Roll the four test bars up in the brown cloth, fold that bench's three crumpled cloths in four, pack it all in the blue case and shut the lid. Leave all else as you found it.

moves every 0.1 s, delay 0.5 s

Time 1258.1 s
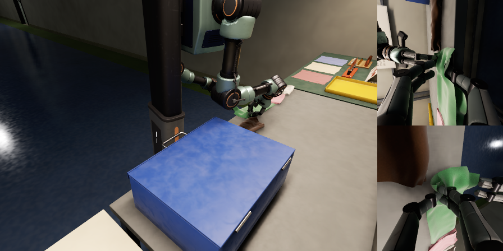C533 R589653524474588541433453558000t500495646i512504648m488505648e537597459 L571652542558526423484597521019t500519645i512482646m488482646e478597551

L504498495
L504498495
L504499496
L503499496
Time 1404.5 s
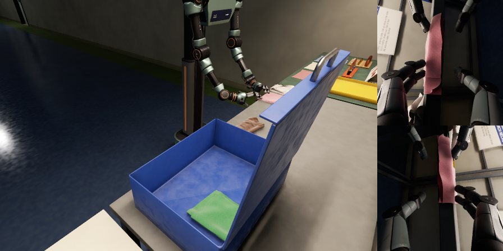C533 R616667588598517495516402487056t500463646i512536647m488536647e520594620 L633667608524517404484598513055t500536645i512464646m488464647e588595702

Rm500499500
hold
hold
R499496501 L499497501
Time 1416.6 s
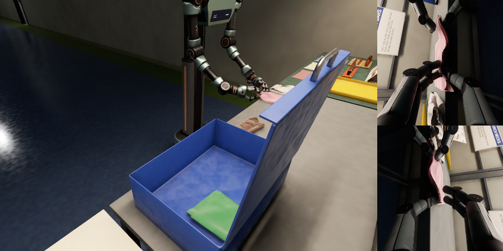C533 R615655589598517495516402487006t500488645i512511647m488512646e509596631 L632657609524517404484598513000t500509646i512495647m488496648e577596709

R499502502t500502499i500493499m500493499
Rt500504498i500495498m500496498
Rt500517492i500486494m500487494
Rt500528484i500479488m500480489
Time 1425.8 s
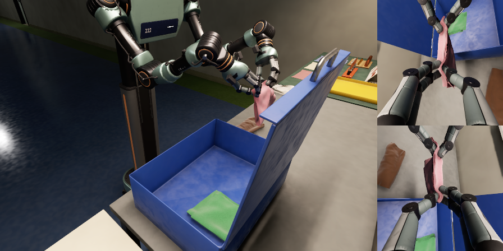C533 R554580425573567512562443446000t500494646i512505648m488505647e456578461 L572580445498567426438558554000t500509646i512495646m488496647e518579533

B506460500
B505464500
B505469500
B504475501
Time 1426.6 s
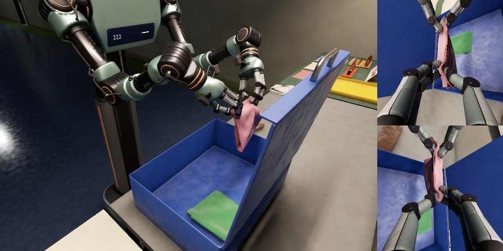C533 R532580391573567512562443446000t500494646i512505648m488505647e435578428 L549580411498567426438558553000t500509646i512495646m488496647e497579500

hold
hold
hold
hold
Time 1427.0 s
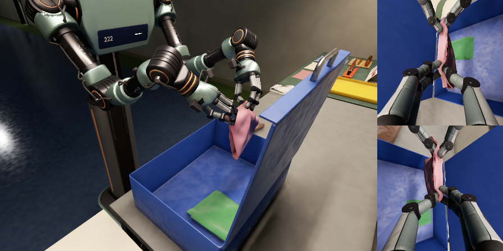C533 R528580384573567513562443446000t500494646i512505648m488505647e431578423 L545580404498567426438558553000t500509646i512495646m488496647e494579494

hold
hold
hold
hold
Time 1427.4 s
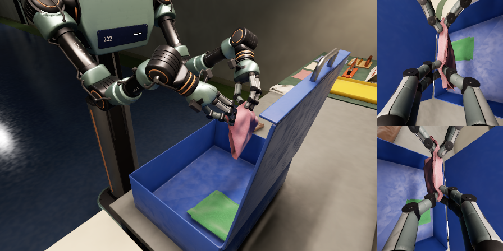C533 R528580385573567512562443446000t500494646i512505648m488505647e432578423 L546580405498567426438558553000t500509646i512495646m488496647e494579495

hold
hold
hold
R503511495500501501500 L503511495502499500500
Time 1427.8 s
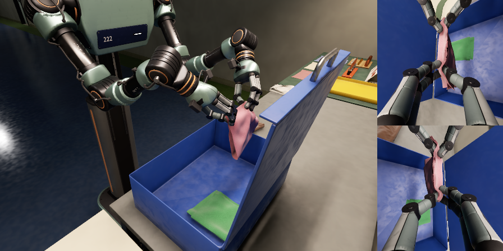C533 R528580384573567512562443446000t500494646i512505648m488505647e432578423 L545580404498567426438558553000t500509646i512495646m488496647e494579495

R508523490500502503500 L508523489503499500500
R511529486500502504500 L511529486504499500500
R511527486499502504500 L511528486504498500500
R510527487499502503500 L510526486504498500500
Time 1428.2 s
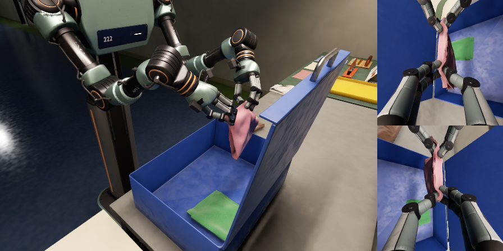C533 R528580384573567512562443446000t500494646i512505648m488505647e432578423 L546580404498567426438558553000t500509646i512495646m488496647e494579495

R509527488499502503500 L509526487504499500500
R508525488499502503500 L508525489503499500500
R508524490499502503500 L508525490503498499500
R508523492499502502500 L508524492502498499500
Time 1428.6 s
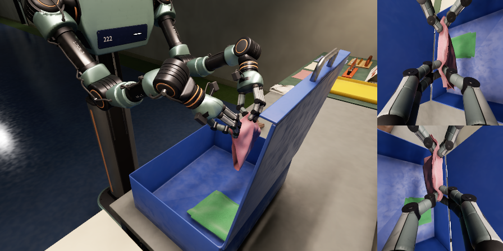C533 R532591379570571511563446445000t500494646i512505648m488505647e433576420 L550592399499571429437554555000t500509646i512495646m488496647e495576492

R507523494499502502500 L507522494502499499500
R506521494499501502500 L506521495502499499500
R506521495498501502500 L506521494502498499500
R506521494 L506521494
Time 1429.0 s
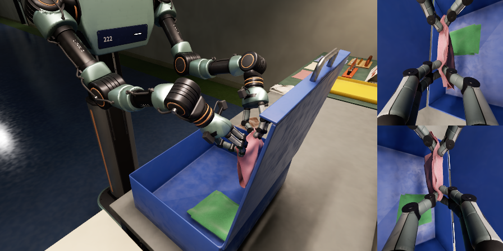C533 R537603374567574508565448444000t500494646i512505648m488505647e435573417 L554603393501574433436551557000t500509646i512495646m488496647e498572489

R506521495499502501500 L506521495501499499500
R505520495499502502500 L506520496502499498500
R504518498 L504518497
R500515500499501501500 L500515500501499499500
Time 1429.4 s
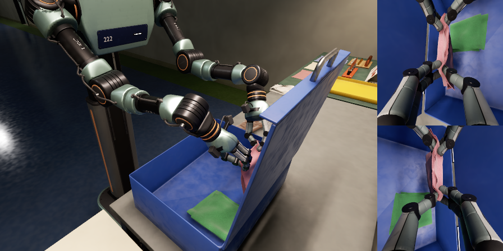C533 R540613371565576506565449443000t500494646i512505648m488505647e437570415 L557613390502576436435550557000t500509646i512495646m488496647e501569487

R497512502 L497512503
R495510505499500500500 L495510505
R493510506 L494509506
R492509507 L492508508
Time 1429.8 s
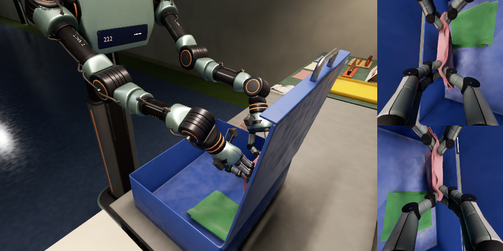C533 R543622368563578504565450443000t500494646i512505648m488505647e441564412 L560622388504578437435550557000t500509646i512495646m488496647e505563484

R492507507 L492507508501499499500
R491507507 L491508508
R490507507 L491507508500500500500
R490508508 L491508509
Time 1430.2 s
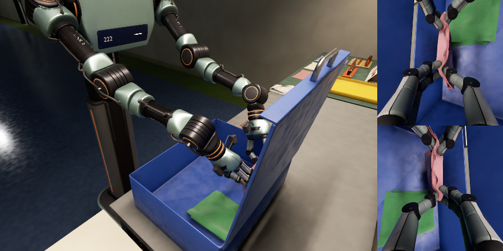C533 R542628369563578503565450443000t500494646i512505648m488505647e440566412 L559628389505578438435550557000t500509646i512495646m488496647e504564484

R491507508 L492507508
R494504505 L494504506
hold
hold
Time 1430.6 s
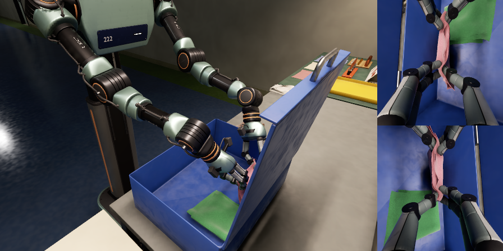C533 R539631372563578503565450443000t500494646i512505648m488505647e437570415 L556631392506578438435550557000t500509646i512495646m488496647e500569487

hold
hold
hold
R498497501 L499497502
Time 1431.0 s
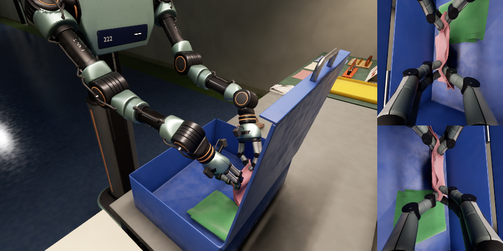C533 R537634374563578503565450443000t500494646i512505648m488505647e435573417 L554634394506578438435550557000t500509646i512495646m488496647e498572489

hold
L499498502
hold
hold
R495502504 L496502504
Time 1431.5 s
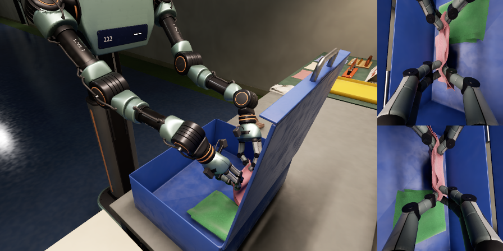C533 R537634374563578503565450443000t500494646i512505648m488505647e435573417 L554634393505578438435550557000t500509646i512495646m488496647e498572489

R492506507 L493505507
R490508508 L491508509
R491507507 L491508509
R491507507 L491508508
R491508507 L492507508
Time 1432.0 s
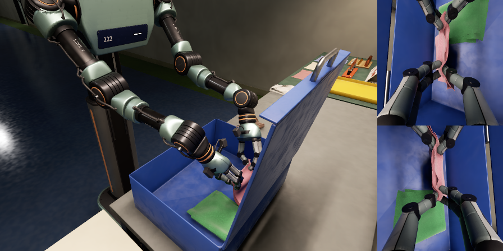C533 R536634374563578503565450443000t500494646i512505648m488505647e435574418 L553634394505578438435550557000t500509646i512495646m488496647e498573489

R491508507 L492508508
R491507508 L492507508
R491507508 L491507509
R491508508500500501500 L492507509
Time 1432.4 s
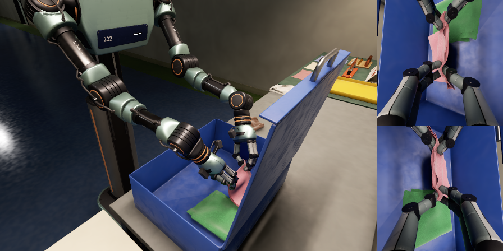C533 R533638377563578503565450443000t500494646i512505648m488505647e432578421 L550638397505578438435550557000t500509646i512495646m488496647e494577492

R491507507 L491508508
R491507507 L492507508
R491507507 L491507508501500500500
R490507508 L491506509501500501500
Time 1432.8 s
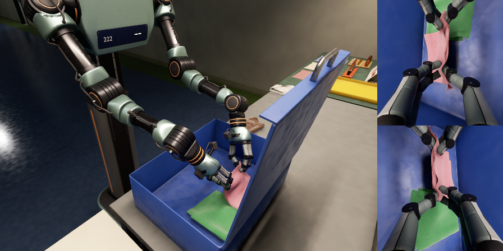C533 R529641380563578503565450443000t500494646i512505648m488505647e428581424 L547641400505578438435550557000t500509646i512495646m488496647e490580494

R490506508500500501500 L491506509
R491506508501500501500 L491506509501500501500
R491505508502500502500 L492506508502500501500
R491504507502500502500 L492504508502500502500
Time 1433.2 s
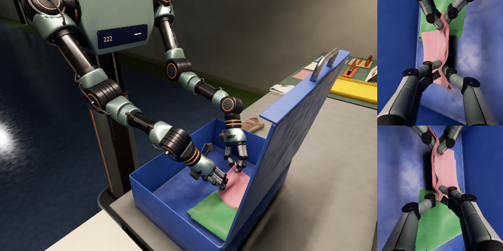C533 R526645383562578503565451443000t500494646i512505648m488505647e426583427 L543645403505578438435550557000t500509646i512495646m488496647e487583497

R491504507502500503500 L491504508502500503500
R491503507502500503500 L492503508502500503500
R491502507503501503500 L492502508503500503500
R492503507503500503500 L492502508503500503500
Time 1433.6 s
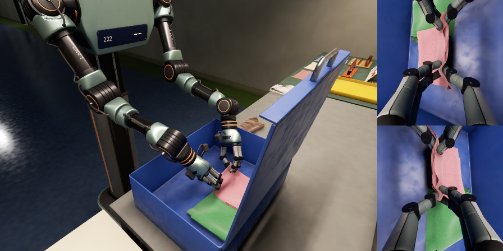C533 R522648386561579504566452442000t500494646i512505648m488505647e423585430 L540648406504580439434548558000t500509646i512495646m488496647e484585499

R495501505
R497500502
R498499501500500501500
R499499500 L499499501
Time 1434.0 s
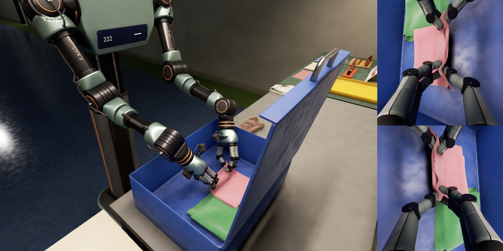C533 R519650389558581507568457440000t500494646i512505648m488505647e422587431 L536650409501582442432543560000t500509646i512495646m488497647e482586500

hold
hold
hold
hold
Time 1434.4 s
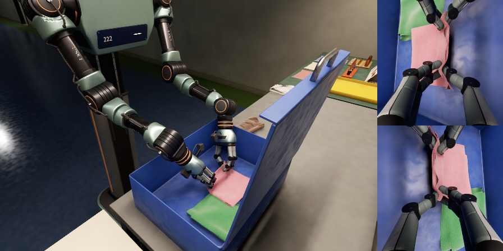C533 R518651390556582508569459440000t500494646i512505648m488505647e421587432 L535650410499582443431541560000t500509646i512495646m488497647e482586500

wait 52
Rt500531479i500474485m500475486 Lt500468480i500523487m500525485
Rt500518488i500486491m500487492 Lt500481488i500511493m500513492
R499498501501500500500t500491498i500511498m500511499 L500498501500500501500t500507498i500487500m500487499
Rt500474500i500528499m500522500 Lt500526499i500477500m500476499
R499498500t500469501i500530500m500531500 Lt500531500i500469500m500468499
Rt500474500i500525500 Li500476500m500474500
Rt500488500i500511500m500514500 L499498501t500510500i500487500m500486500
Rt500497500m500505500 L499498501501500501500t500502500
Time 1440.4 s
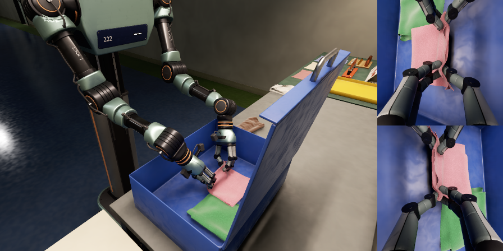C533 R518650390556582509569460440000t500493645i512507646m488507646e422587431 L535650410499582443431541560000t500509645i512493646m488495647e482586500

R499498501501500500500m500501500 Lt500499500m500499500
L499498500
R500496500501500501500 L499496501
R499494501 L499494501500501501500
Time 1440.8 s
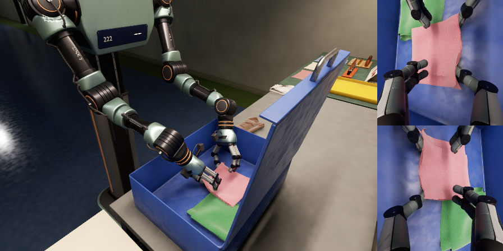C533 R518650390556582509569460440056t500463645i512536646m488535647e422587431 L535650410499582443431540560056t500538645i512465646m488465646e482586500

R499492501501500501500 L499493501501501502500
R499492501501500501500 L500492501
L500494500
L499497500
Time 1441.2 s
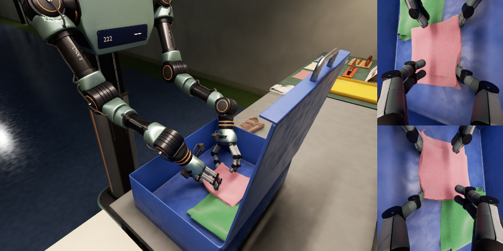C533 R518650390555583510569461439056t500463646i512537647m488536647e422586431 L535650410498583444431539561056t500538645i512464646m488464646e483586500

hold
hold
hold
hold
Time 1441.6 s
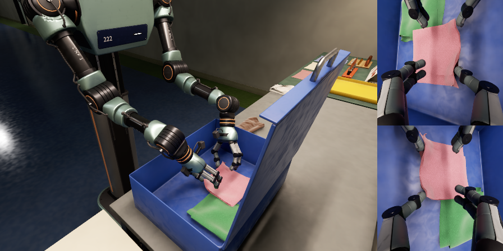C533 R518647390554583511570463439056t500463646i512537647m488536647e422586431 L535647410496583445430537562056t500537645i512464646m488464646e483586500

hold
hold
hold
R498496502502500501500 L498496502501500502500
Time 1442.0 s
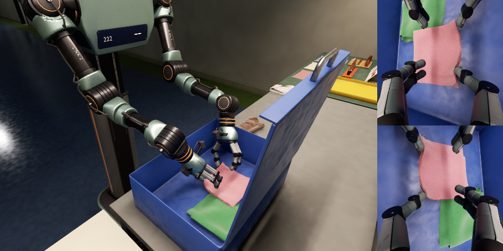C533 R518647390554583511570463439056t500463646i512537647m488536647e422586430 L535647410496583445430537562056t500537645i512464646m488464646e483586500

R496494504503500503500 L496494504502500504500
R495493504504499503500 L496493505503500504500
R495492504504499503500 L496492505503500504500
R496487502503500502500 L497487503501500503500
R497482500502500501500 L499482503500501503500
R498477499502499500500 L501478503
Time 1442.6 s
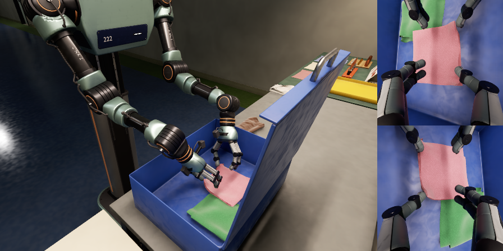C533 R517646391553584513570466438056t500463646i512537647m488536647e423586430 L534646411494584446429534562056t500537645i512464646m488464646e484585499

R498474498502499499500 L502475502499501502500
R499474497502499499500 L502474502
R498473497502499498500 L503472502498501502500
R496468496502499496500 L504468504496501501500
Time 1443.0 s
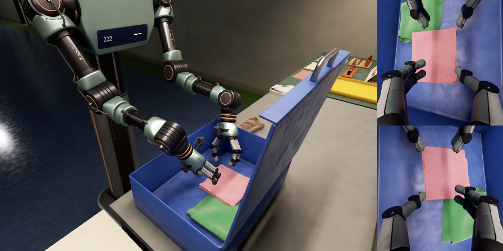C533 R516642392550585517572470437056t500463646i512537647m488536647e423586430 L533642412489585448428529563056t500537645i512464646m488464646e484585499

R493463495502499495500 L504463507494502501500
R491460494502498494500 L504461510494502501500
R491460494501498493500 L505460510493502501500
R491459494501498492500 L505459509492502501500
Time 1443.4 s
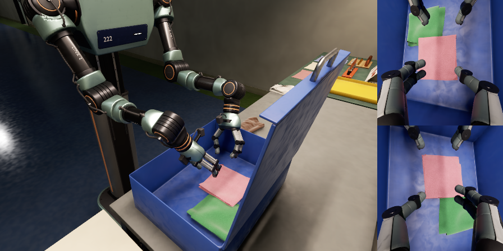C533 R515631390551583520572471437056t500463646i512537647m488536647e423585428 L535631413487584447428529563056t500537645i512464646m488464646e485585500

R492462494502498493500 L505462509493502501500
R495475497501498496500 L502475506496502500500
R498490499 L500490502498501500500
hold
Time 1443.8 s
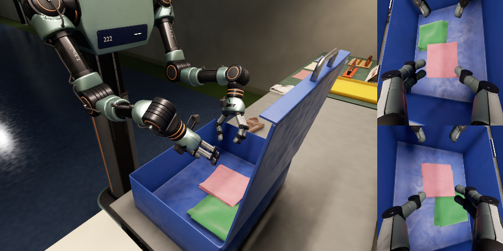C533 R512615388558578523571466438056t500463646i512537647m488536647e419586425 L537615416485578440429534562056t500537645i512464646m488464646e488586503

L500500501
hold
hold
R486493507500499497500 L492492515497501500500
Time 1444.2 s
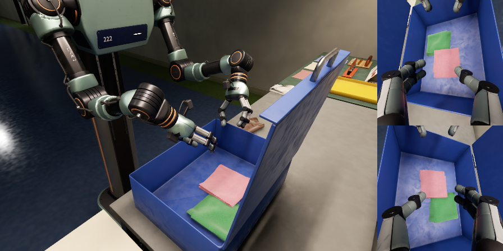C533 R510605386562574525570463439056t500463646i512537647m488536647e417586421 L538604418483574435431538561056t500537645i512464646m488464646e491586506

R473487514500498494500 L485486528495501499500
R465483519500498493500 L480484536493501499500
R465483520500498493500 L479484536493502499500
R465487520500498493500 L478487535494502498500
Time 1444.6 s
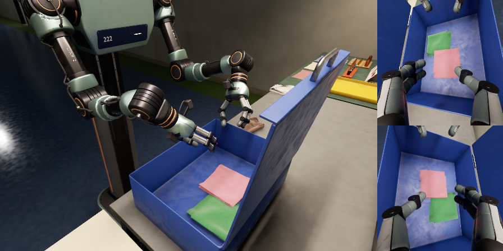C533 R511605386562574525570463439056t500463646i512537647m488536647e417586421 L538605418483574435430538561056t500537645i512464646m488464646e491586506

R468491519499498494500 L478491532495501498500
R467495520497499495500 L475495530495501497500
R466497523496499495500 L472497531495501496500
R464497525496499495500 L470497532495501495500
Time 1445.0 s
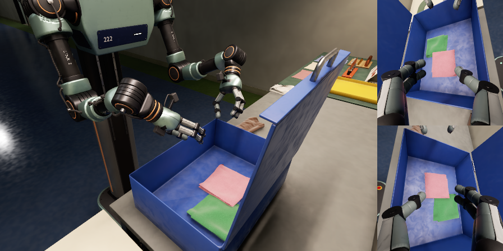C533 R498599392568569527568456441056t500463646i512537647m488536647e403591424 L531599431483568429432544559056t500537645i512464646m488464646e487591520

R467497524497500495500 L473497529496500496500
R479498515498500497500 L482498518
L494499506499500499500
hold
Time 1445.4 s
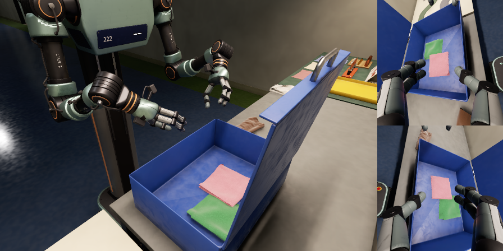C533 R485596401573564525565449444056t500463646i512537647m488536647e384594428 L521596443485564425435551556056t500537645i512464646m488464646e480595539

hold
hold
R498499502
R497499503 L497498503
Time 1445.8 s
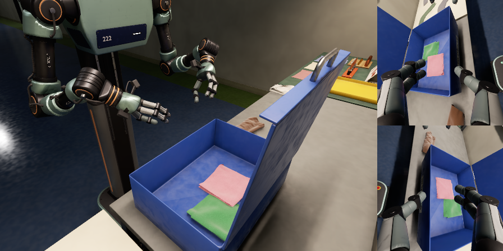C533 R475595407576561523562444446056t500463646i512537647m488536647e370593431 L513595452488562422437556554056t500537645i512464646m488464646e475594551

R498499503 L497499502
hold
hold
hold
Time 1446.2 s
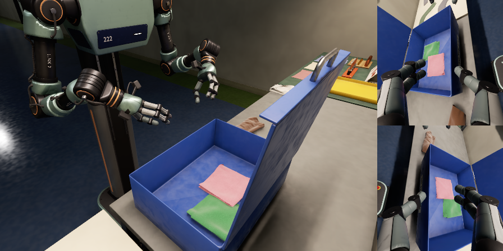C533 R476596407575561523563444445056t500463646i512537647m488536647e370593431 L514595451488562422437556554056t500537645i512464646m488464646e475594551

hold
B500501500
B500504500
B499509500
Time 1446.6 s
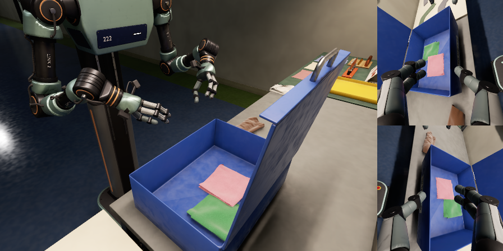C533 R476596407575561523563444446056t500463646i512537647m488536647e370593432 L514595451488562422437556554056t500537645i512464646m488464646e475594552

B498514500
B498519500
B497523500
B497528500
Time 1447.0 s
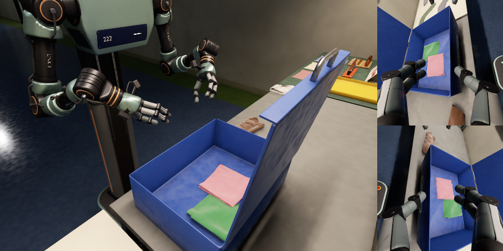C533 R476595408575561523562444445056t500463646i512537647m488536647e371593432 L514595452488562422437556554056t500537645i512464646m488464646e475594552

B496532500
B496536500
B495540500
B495544500
